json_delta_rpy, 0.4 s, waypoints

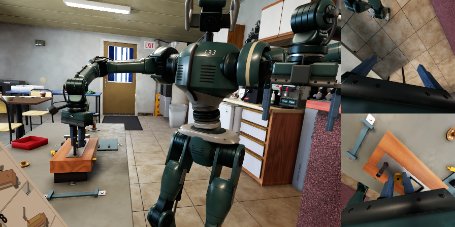R 470 -266 112, 0 0 -100, 26 -97 0, 23. L 327 392 302, 0 0 -100, 0 100 0, 110. Base. Camera 843 443 373, -78 -60 -17, -61 79 7

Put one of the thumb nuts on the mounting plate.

{"right": {"position": {"x": -0.1, "y": -0.4, "z": -6.4}, "rotation": {"roll": 0.0, "pitch": 0.0, "yaw": -0.1}, "grip": 0.00}, "base": {"forward": -0.1, "left": 0.1, "turn_left": 0.0}}
